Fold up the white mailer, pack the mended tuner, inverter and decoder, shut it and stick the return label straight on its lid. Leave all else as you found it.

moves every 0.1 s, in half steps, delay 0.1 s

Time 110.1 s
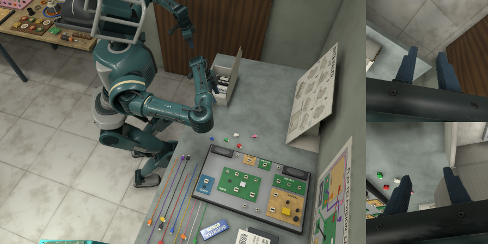C555 R526763465538592489528500596058e501711392 L499761565520598503487500599030e442711623

R490500387498484506500
R489500389499484504500e393504397
R489502389499486504500
R490502387499486504500
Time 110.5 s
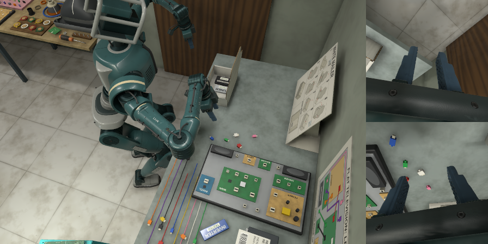C555 R524763440536593493516501599060e479713370 L499761565520598503487500599030e442711623

R490502387501484506500
R490500387499484504500
R490500387498486506500
R490500387498484506500
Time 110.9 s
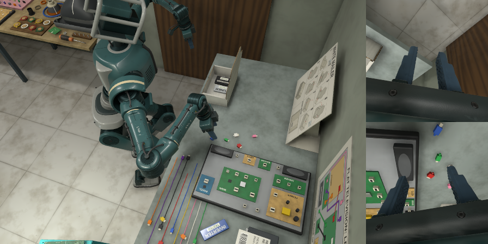C555 R521763413533595497503502600060e452717359 L499761565520598503487500599030e442711623

R490500387499484504500
R490500387499484504500
R491500386499484504500
R491500388499484504500e448512503
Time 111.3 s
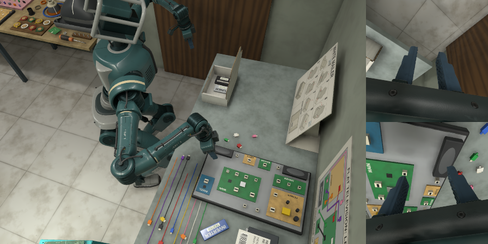C555 R519763392530595501493502600060e434718358 L499761565520598503487500599030e442711623

R490500387499484504500
R491502388499484504500
R491502386498484503500
R490500387498484503500
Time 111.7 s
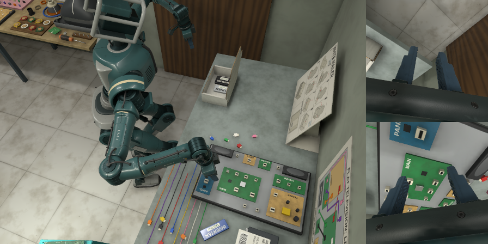C555 R517763367527596504481501598060e428720358 L499761565521598503487500599030e442711623

R488500386499484504500e506502499
R491500386499484504500e516506499
R493502387499486504500
R492510391498486503500
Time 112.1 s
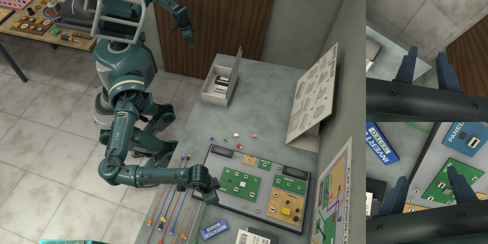C555 R514763343523597507470500595060e431720358 L499761565521598503487500599030e442711623

R493538407496484505500
R495566426496484505500
R497584458498490503500
R499582484499496502500
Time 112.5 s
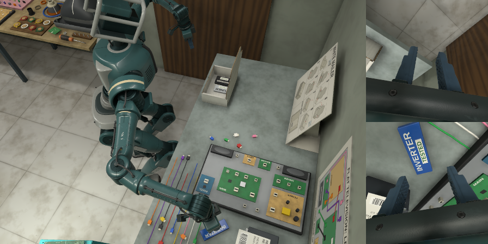C555 R512773325519598509460500592060e437719358 L499761565520598503487500599030e442711623

R501554498
hold
hold
hold
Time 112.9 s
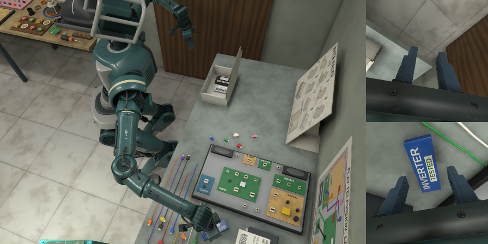C555 R513782324519598509459500591060e439718358 L499761565520598503487500599030e442711623

R506520499
R513540500
R514542501
R509532502
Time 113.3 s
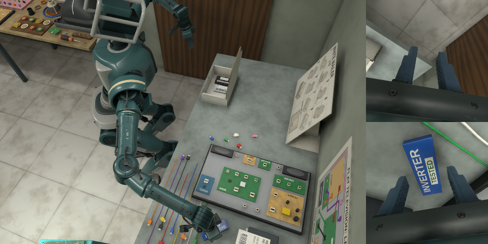C555 R514787324519598509459500591060e442718358 L499761565520598503487500599030e442711623

R503518502
R500506500
hold
R500500500500500500474
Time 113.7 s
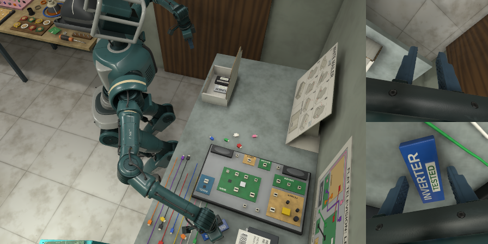C555 R515790324519598508459500591060e443718358 L499761565520598503487500599030e442711623

R500500500
hold
hold
hold
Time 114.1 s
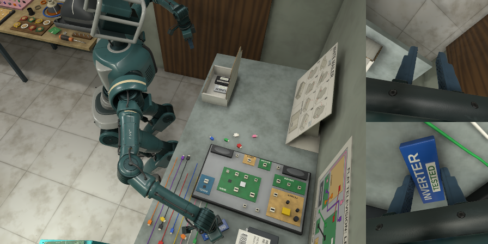C555 R515790324519598509459500591039e443718358 L499761565520598503487500599030e442711623

hold
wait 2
R500466500
R500432500
R500408500
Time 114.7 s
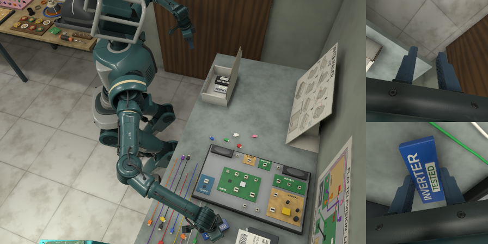C555 R515783324519598508459500591039e441718358 L499761565520598503487500599030e442711623

R501404506e489504502
R499408524500502500500
R497422548500504500500
R495448574500510500500
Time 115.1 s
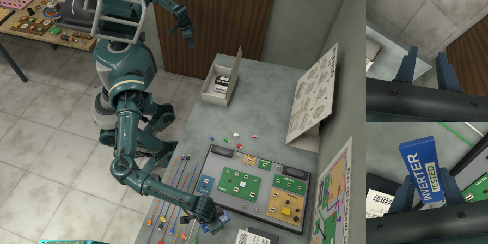C555 R515764329519598508460500592039e437719358 L499761565520598503487500599030e442711623

R494474591500514500500
R494492601502516501500
R493498602502516501500e473508502
R495500604502516501500e483510502
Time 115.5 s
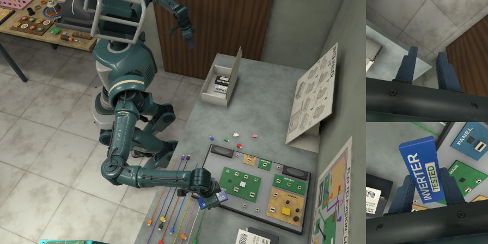C555 R513761352520598505473501596039e430720358 L499761565520598503487500599030e442711623

R495500604503518500500e489506502
R495500604503518500500e494500501
R492502604502516501500e503500500
R493500605502516501500
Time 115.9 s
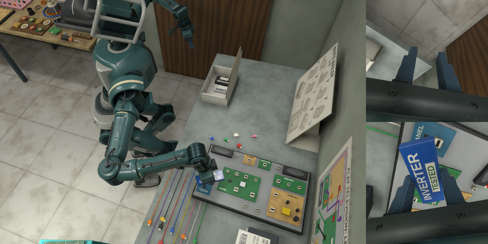C555 R512760371521598503484501599039e428720358 L499761565520598503487500599030e442711623

R493500605502516501500
R493500602503516500500
R493500595503516500500
R497500560
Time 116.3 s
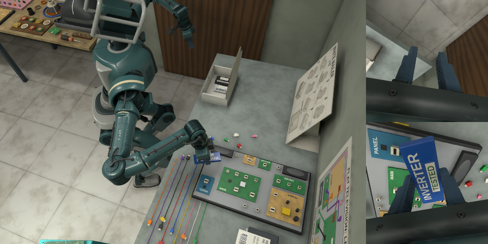C555 R511760393521598501496500600039e434719358 L499761565520598503487500599030e442711623

R499500524502504501500
hold
R498500499500500500500
hold
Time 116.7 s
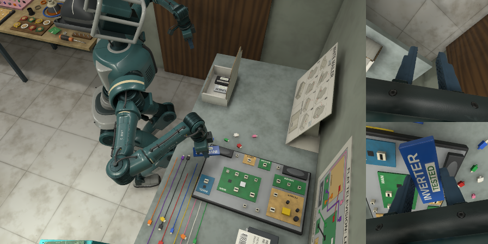C555 R511760396521598501497500600039e435718358 L499761565520598503487500599030e442711623

R501500498 B500503497
B501508491
B501514484
B501519478
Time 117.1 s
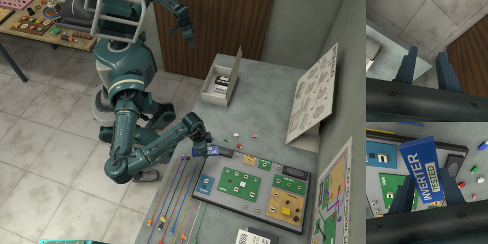C555 R509760396521598500500500600039e432718360 L500761566521598502490500599030e445711625

B501524473
B502528468
B503532464
B503534460
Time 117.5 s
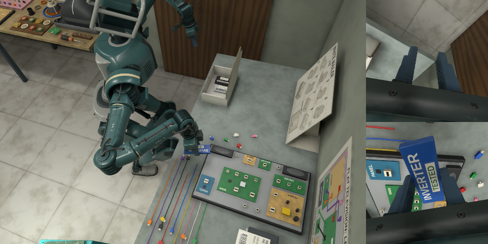C555 R499760400521598498509500600039e419718371 L506761569521598501499500600030e456711634

B503536459
B503537458
B504537458
B503535459
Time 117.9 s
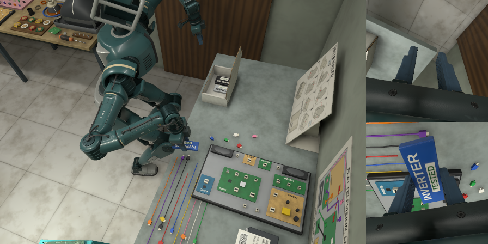C555 R485760407520598495523500597039e404718387 L516761574520598498513500599030e473711643

B503534460
B503531464
B502528468
B502523473
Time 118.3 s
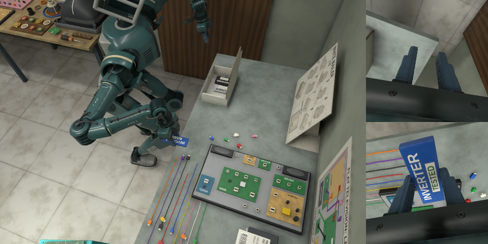C555 R476760412520598493532500595039e392718403 L523761576520598496522500598030e489711650

B501518479
B501513485
B500508491
hold
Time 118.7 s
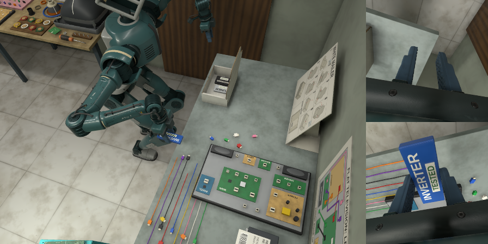C555 R472760415519598492536500593039e387718410 L526761576520598495527500596030e496711652

hold
hold
hold
hold
R525502536 L513492490494514498510
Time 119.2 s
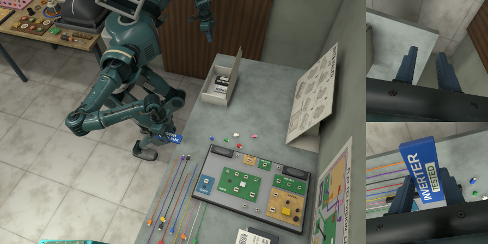C555 R472760415519598492537500593039e387718410 L526761576520598495527500596030e496711652

R550502573 L524484478488528493500
R563502590 L529480474486534492500
R561502589 L529480474486536492500
R561504589 L530480473485536494500
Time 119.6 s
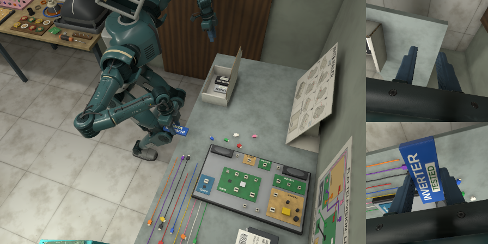C555 R482761430519598492537500593039e406716405 L531757572522596483545506589030e495712653

R561504589 L530480473485534494500
R561504589e620486503 L528480473486534492500
R562502587e619480512 L528480473486534492500
R562502587e619488522 L528480473485536494500
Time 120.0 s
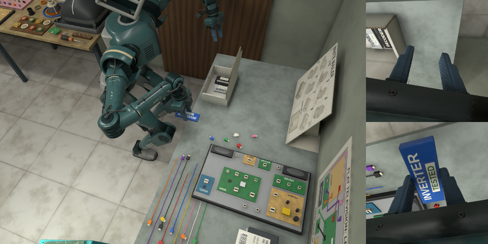C555 R495762449519598492537500593039e432713405 L537753566520592467567512573040e496712652

R561502589e619490535 L529480474485536494500
R561504589 L530478473484534491500
R561502589 L529480472484534491500
R561502589 L528480473486534492500
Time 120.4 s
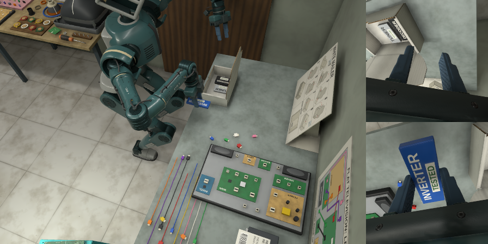C555 R509762468519598492537500593039e456711413 L544749560514587452584515552040e498713650

R561504589 L528480473486536492500
R559510587 L529482474485536494500
R558516586e576498572 L529480474485534494500
R549528582 L528480473486534492500
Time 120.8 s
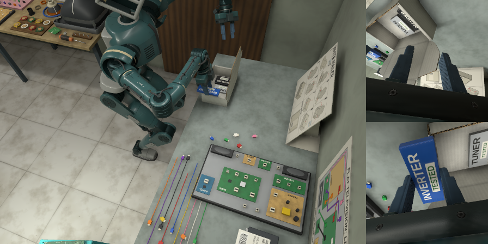C555 R521764487519598493537500593039e475711428 L550744554504580441595515527040e503715646

R535534569498498499500 L528480473486534492500
R520524540 L529480472486534492500e530502463
R508510513 L530480473484536491500e530500460
L528480473484536491500
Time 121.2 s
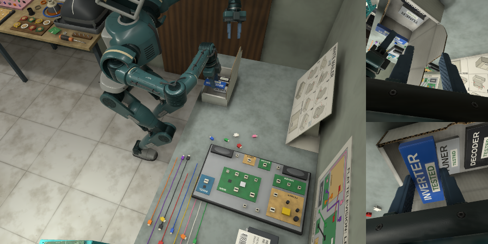C555 R528769499519598492536501593039e483713437 L557739548491573432599509497040e510715638

L528482473485534494500
L528482473485534494500
L526482475486532492500
L524484478489524494500
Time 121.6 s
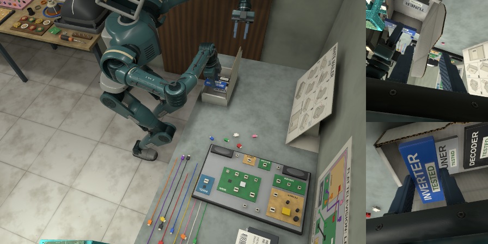C555 R528769499519598492536500593039e482713437 L562736543478567429596504474040e517717626

L519486482492516497500
L511492488497508498500
L505496496
hold
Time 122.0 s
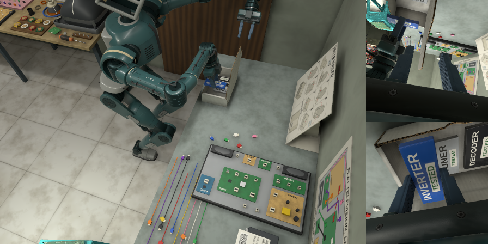C555 R528769499519598492536500593039e482713437 L565734540472564428593500463040e520716620

hold
R513526490501500498490
R524552478
R519568482
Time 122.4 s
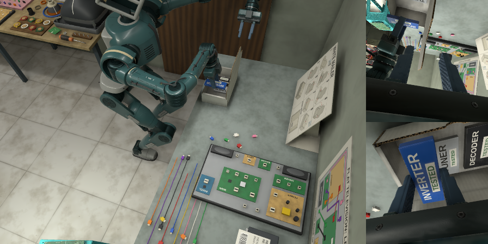C555 R530773497520598492536500593039e482716436 L565733540472564428593500464040e520716620

R507570490
R501560496500498500500
R500544497e500518503
R500528497e498508499
